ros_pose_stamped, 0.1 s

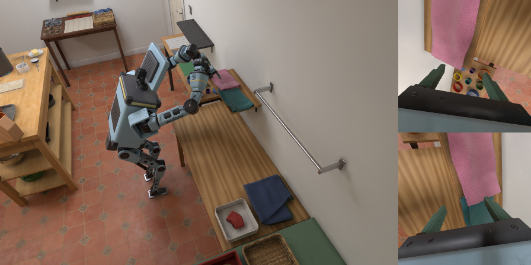R 630 -98 1214, 48 1 -87, 87 0 48, 88. L 630 100 1207, 47 0 -88, -88 0 -47, 88. Base. Camera 50 -1559 2349, 20 65 -73, 94 -33 -4
right_pose: {position: {x: 0.6303, y: -0.0977, z: 1.2142}, orientation: {x: 0.685, y: 0.684, z: 0.182, w: 0.172}}
right_gripper: {position: 0.0879}
left_pose: {position: {x: 0.6302, y: 0.0999, z: 1.2067}, orientation: {x: -0.688, y: 0.684, z: -0.171, w: 0.172}}
left_gripper: {position: 0.0878}
base: {forward: 0.0000, left: 0.0000, turn_left: 0.000}

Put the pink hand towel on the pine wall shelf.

right_pose: {position: {x: 0.5983, y: -0.1083, z: 1.2087}, orientation: {x: 0.685, y: 0.683, z: 0.184, w: 0.174}}
right_gripper: {position: 0.0910}
left_pose: {position: {x: 0.5985, y: 0.1097, z: 1.2021}, orientation: {x: -0.687, y: 0.684, z: -0.172, w: 0.174}}
left_gripper: {position: 0.0918}
base: {forward: 0.0000, left: -0.0002, turn_left: 0.000}
